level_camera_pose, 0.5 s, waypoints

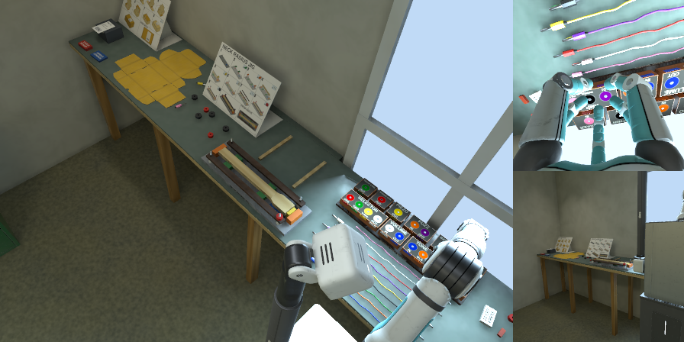R 696 1306 614, 0 100 0, 42 0 91, 40, tips 0 -28 146, 27 -8 146, 16 22 147, -16 23 147, -26 -8 146. Base. Camera 1446, 3 78 62, 100 -3 0
R674827404500600500542500591040t500500500i500500500m500500500r500500500l500500500 B500500500

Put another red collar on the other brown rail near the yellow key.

R718827383500600500532500595040i499500500r500501500
